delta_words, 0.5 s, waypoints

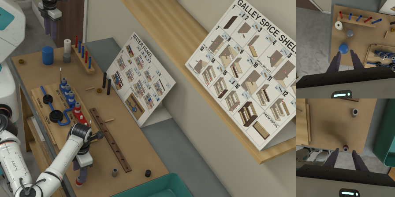R -72 1355 914, 0 100 0, 49 0 -87, 56. L -319 1248 1678, 0 100 0, 72 0 -69, 40. Base. Camera 1452, 11 69 71, 99 -15 0

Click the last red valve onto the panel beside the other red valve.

R right 2 down 55 away 1 tipaway 0 L right 0 B500500500
